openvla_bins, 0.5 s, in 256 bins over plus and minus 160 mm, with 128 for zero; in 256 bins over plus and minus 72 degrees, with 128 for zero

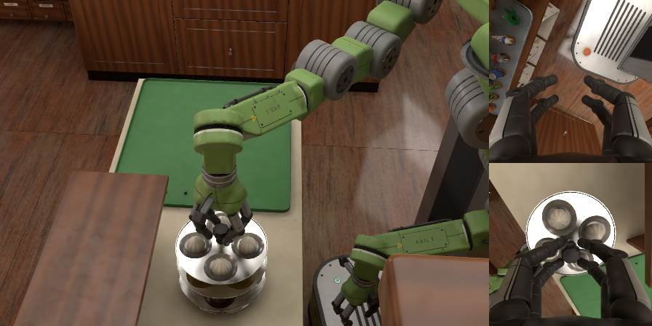R -45 129 1115, -1 71 71, -92 -28 27, 20, tips 18 -18 147, 18 19 147, -18 18 146, -18 -19 147. L 280 377 1458, 0 71 71, 90 -31 32, 39, tips 18 27 147, 18 -27 147, -18 -27 147, -18 27 147. Base. Camera 1889, 1 -71 -71

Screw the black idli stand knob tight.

128 128 128 128 128 128 17 128 134 128 128 123 128 128 124 128 128 134 128 128 128 128 128 128 128 79 128 128 128 128 128 128 128 128 128 128 128 128 128 128 128
